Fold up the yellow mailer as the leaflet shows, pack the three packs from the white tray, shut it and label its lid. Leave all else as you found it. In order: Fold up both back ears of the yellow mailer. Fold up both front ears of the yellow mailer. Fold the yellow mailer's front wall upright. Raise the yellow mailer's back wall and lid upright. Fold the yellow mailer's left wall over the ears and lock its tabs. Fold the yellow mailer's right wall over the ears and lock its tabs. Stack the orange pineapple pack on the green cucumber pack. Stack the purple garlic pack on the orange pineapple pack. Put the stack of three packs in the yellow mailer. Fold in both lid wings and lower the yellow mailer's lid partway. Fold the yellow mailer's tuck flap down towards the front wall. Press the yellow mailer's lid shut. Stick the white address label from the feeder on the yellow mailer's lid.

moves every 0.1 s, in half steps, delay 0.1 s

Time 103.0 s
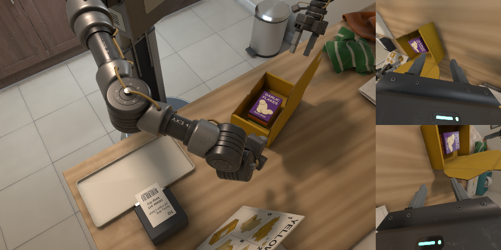C557 R547707363541570558541429557060e465642355 L594708462468578446578555532060e596644558

L532488495515454552500
L548494479513468539500
L568498459507482522500
L577500448
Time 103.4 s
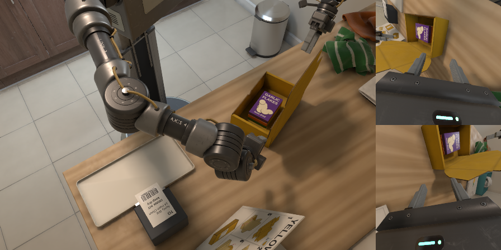C557 R547707363541571558541429557060e464642355 L600706461459571443544570555060e597646554

L551498461
L519498484
hold
hold
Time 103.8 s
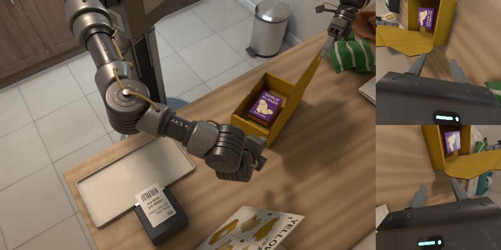C557 R547707362541570558541429557060e464642355 L611706453458570442540571557060e597643540

hold
L501500498
R505500504499500502500 L498500489502502501500
R515498516502500505500 L494500476503502503500
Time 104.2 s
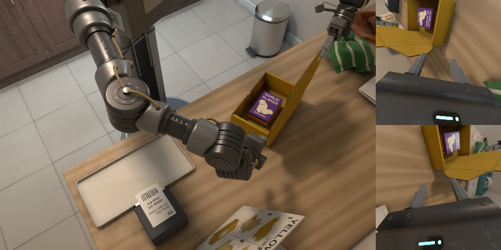C557 R547707363541571558541429557060e465642355 L611706453459570442541571557060e597643539

R521498523 L491500471503500503500
R516500519 L492502480503500503500
R508500512 L493500489
hold
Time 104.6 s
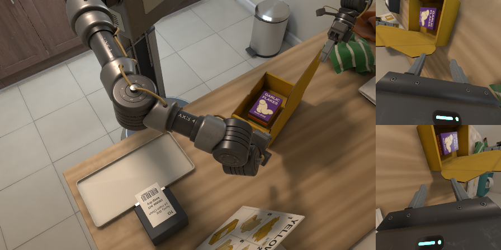C557 R550707366539571558543430557059e468642357 L610707449456570444539571559060e597643533

hold
R496500511500500500500 L487498500
R491500518 L480498503e502502524
R487498523 L473498505e502504530
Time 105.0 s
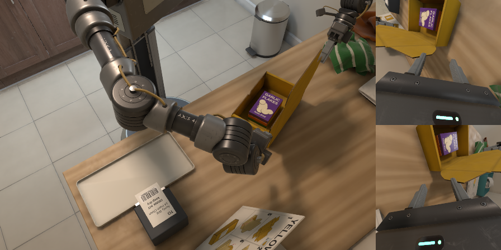C557 R550706367540571558543430556059e466643355 L609707449457571444539571559059e597643536

R486498527 L468498505498502499500e499508532
R486498533496492492500 L464498504494508493500e501508532
R490500539491480484500 L460498498488518485500
R500500534481464472500 L468498488478536473500
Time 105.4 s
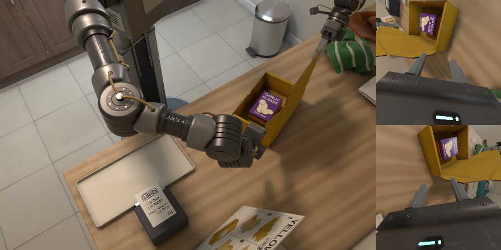C557 R546706372540571558539429559059e459645353 L603706451457571444544571556060e597644542

R514498525473448458500 L480498478468552460500
R525498518469442452500 L490496469464558454500
R532496518467440451500 L492494463462560452500
R535492521467442451500 L489492460464558453500
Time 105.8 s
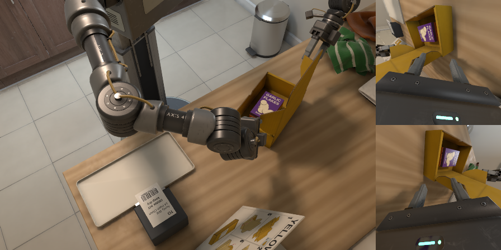C557 R549706377539571559492439579060e463642354 L599706446457570444577561517060e597642539

R536490528467442451500 L484490456464558453500
R541486534468442450500e530474511 L479486452464560453500
R541484539467442451500 L476484449464558453500
R540484541470448455500 L475484448467552456500
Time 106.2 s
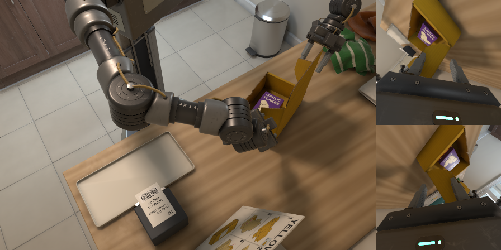C557 R557703383539571559441471575060e469637357 L595703437456570444590530467060e597637531

R536486541475456463500 L473486452471544464500
R524492528485472477500 L482490468482526479500
L493498489495508492500
R502500501
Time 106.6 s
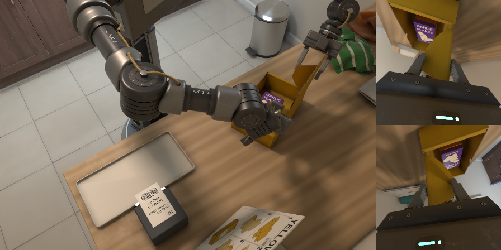C557 R563701390539571559419496558060e474635359 L591701429456570444581504442060e596635526

hold
hold
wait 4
R498500499499500497497 L501500496498500499496
R498500499499500497497 L503500493497500497500
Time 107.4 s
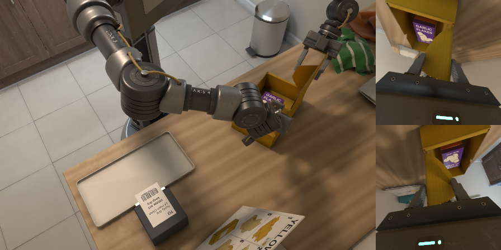C557 R564701390539571559419497558060e474635359 L591701429457571444581503442060e596635526

R496502499499500497497 L503500491497500497496
L503500491499500497496
R496502499499500497500 L505500491
R496502499 L506500489500500500496
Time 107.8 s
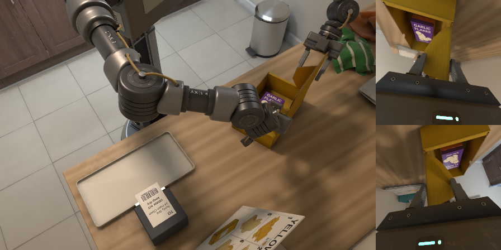C557 R563701390540571558419499558057e472635358 L592701427458571443581500441054e596635524

L506500489500498500496
L503500491
L504500495
R501500503498500499500 L503500499500500500496
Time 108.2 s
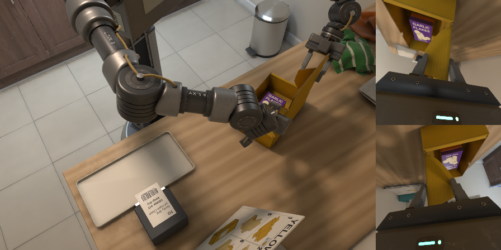C557 R562702389541571558419499558057e471635358 L593701425459571443581500442049e595635523

L503500499
L501500498500500500496
hold
L500500500498500499496
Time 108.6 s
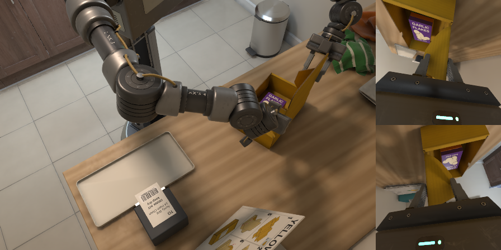C557 R562702390541571557418500558057e471635358 L594701425458571443581501441041e595635522

hold
L500500500500500500496
hold
L500500500500500500496
